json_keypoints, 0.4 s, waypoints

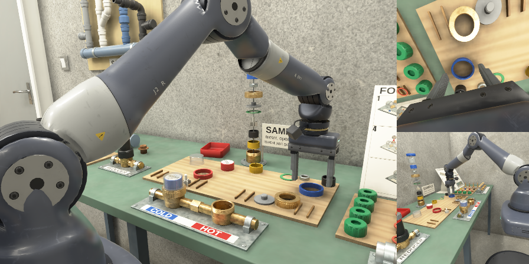R 626 -204 46, 0 0 -100, 1 100 0, 73. Base. Camera -89 -372 340, 79 57 -23, 58 -81 -4
{"arm": {"points": [625.9, -203.7, 166.3, 625.3, -250.4, 46.2, 626.1, -157.0, 46.3]}, "base": [0.0, 0.0, 0.000]}

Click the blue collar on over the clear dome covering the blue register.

{"arm": {"points": [626.7, -204.0, 143.1, 626.1, -251.2, 23.2, 627.0, -156.9, 23.1]}}
